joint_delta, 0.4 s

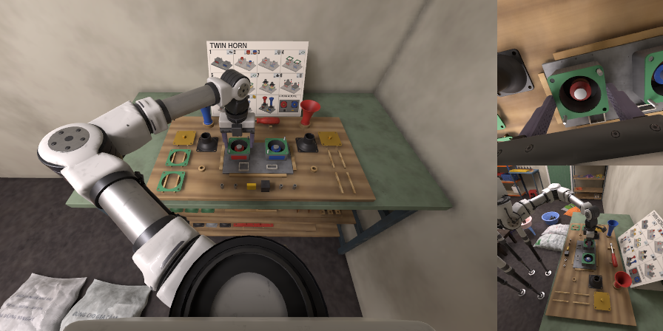R joints -58 99 91 107 82 86 132, 721 36 935, 0 0 -100, 0 -100 0, 80. Torso joints 640. Base. Head 0 52. Camera 245 0 1424, 61 0 -79, 0 -100 0

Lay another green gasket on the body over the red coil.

R500500500500500500500515
